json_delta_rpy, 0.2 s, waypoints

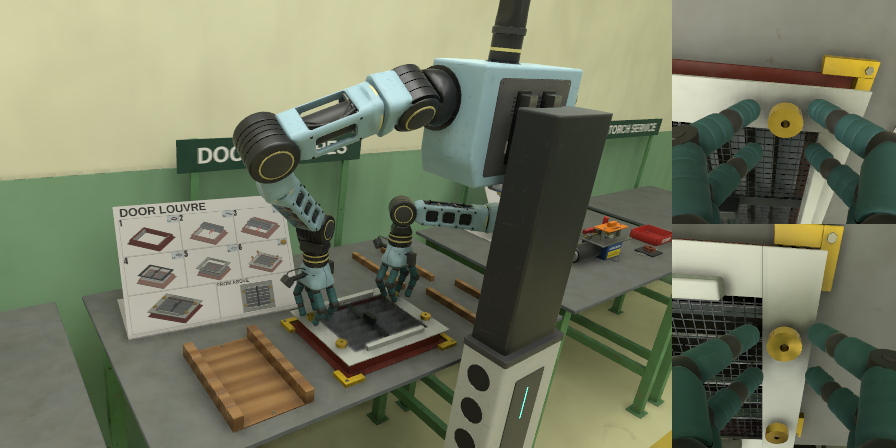R 220 35 62, -8 -1 -100, 4 -100 0, 33, tips 18 -25 131, 19 24 131, -19 24 131, -19 -24 131. L 237 280 61, 0 -8 -100, 100 4 -1, 32, tips 19 24 131, 19 -24 131, -19 -24 131, -19 24 131. Base. Camera -606 924 685, 73 -59 -35, -60 -79 9

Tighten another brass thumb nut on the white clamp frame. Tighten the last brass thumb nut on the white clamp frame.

{"right": {"position": {"x": 2.6, "y": -4.3, "z": -0.4}, "rotation": {"roll": 0.5, "pitch": 0.6, "yaw": 34.5}, "thumb": {"thumb_x": 0.0, "thumb_y": 0.1, "thumb_z": 0.0}, "index": {"index_x": 0.0, "index_y": -0.1, "index_z": 0.1}, "middle": {"middle_x": 0.0, "middle_y": 0.4, "middle_z": 0.1}, "ring": {"ring_x": 0.0, "ring_y": -0.4, "ring_z": 0.1}}, "left": {"position": {"x": 4.9, "y": 3.3, "z": -0.6}, "rotation": {"roll": 0.0, "pitch": 0.1, "yaw": 38.5}, "thumb": {"thumb_x": 0.0, "thumb_y": -0.1, "thumb_z": 0.0}, "index": {"index_x": 0.0, "index_y": -0.1, "index_z": -0.1}, "middle": {"middle_x": 0.0, "middle_y": 0.2, "middle_z": 0.1}, "ring": {"ring_x": 0.0, "ring_y": 0.3, "ring_z": 0.1}}, "base": {"forward": 0.0, "left": 0.1, "turn_left": 0.0}}
